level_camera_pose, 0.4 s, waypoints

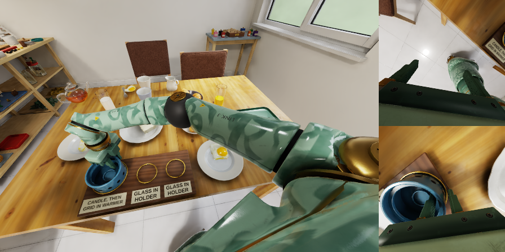R -303 477 249, -1 100 -2, 17 2 99, 30. L -476 331 -89, 0 100 0, 83 0 55, 110. Base. Head -34 47. Camera 520, 0 73 68, 100 0 0
R424619312499600498517502599030 L381583228500600500583500555110 B500500500 E500500

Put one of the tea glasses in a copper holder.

R425607313
